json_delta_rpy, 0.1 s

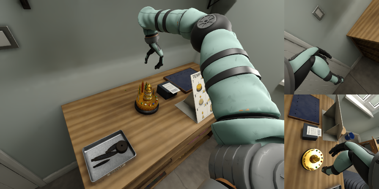R 563 -441 313, 24 25 -94, -65 -68 -34, 45, tips 12 11 104, 20 68 105, 6 68 105. L 437 326 339, 0 0 -100, -99 17 0, 46, tips 13 1 104, 13 -80 105, 5 -37 62. Base. Head -35 35. Camera 114 -50 592, 61 -47 -63, -57 -82 5

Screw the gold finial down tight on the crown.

{"done": true}
